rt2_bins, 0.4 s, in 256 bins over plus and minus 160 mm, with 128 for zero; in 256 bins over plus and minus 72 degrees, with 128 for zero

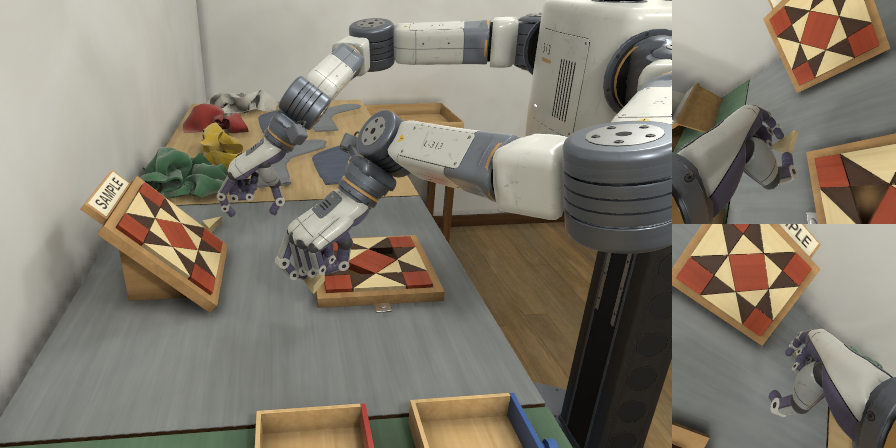R 655 -43 59, 0 0 -100, 100 1 0, 40, tips 15 9 118, 15 85 118, 6 43 74, -10 41 65, -22 39 60. L 553 211 62, 1 -1 -100, -96 -28 -1, 14, tips 18 -27 107, 17 -66 108, 6 -45 63, -10 -42 57, -22 -41 51. Camera 587 899 475, -8 -90 -43, -100 9 0

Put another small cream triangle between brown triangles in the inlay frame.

0 186 88 123 128 128 100 147 128 128 128 128 128 128 128 128 128 128 128 128 128 128 128 67 61 128 128 129 158 255 128 128 128 128 128 128 128 128 128 128 127 127 128 128 128
